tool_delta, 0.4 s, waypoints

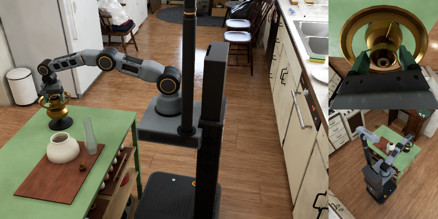R -610 851 1410, 1 100 0, -100 1 -8, 74. Base. Camera 1017, -1 55 83, 100 2 0

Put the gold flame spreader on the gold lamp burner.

R496492442496485498493 B500500500
